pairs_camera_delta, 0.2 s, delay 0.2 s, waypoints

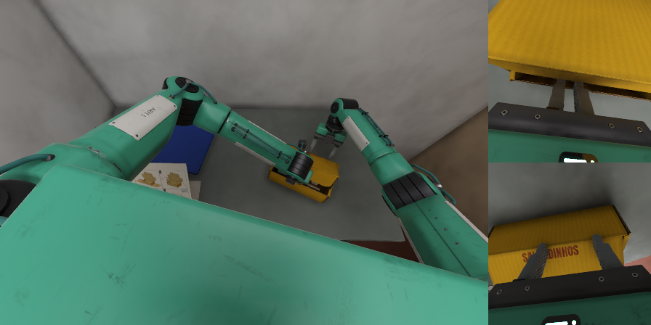R 326 -40 851, -18 75 64, 89 40 -22, 70. L 194 51 790, 16 20 97, 89 40 -23, 14. Base. Camera 817, 0 -49 -87

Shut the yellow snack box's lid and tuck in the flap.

R: position x=-17 y=+21 z=-36 rotation rx=+13.0 ry=+5.7 rz=-3.1 grip=+1 | L: position x=+2 y=-2 z=-1 rotation rx=+0.2 ry=+0.0 rz=+0.1 | base forward=+0 left=+1 turn_left=+0.0
